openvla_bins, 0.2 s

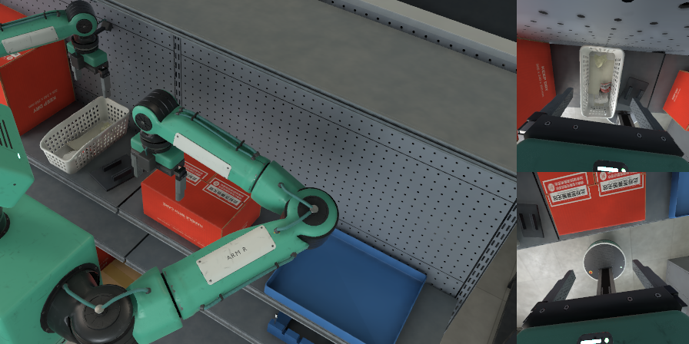R -225 24 1249, -10 70 71, 84 44 -32, 110. L -471 -249 1561, -9 70 71, 79 48 -38, 110. Base. Camera 1182, 9 -70 -71

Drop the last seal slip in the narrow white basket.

done
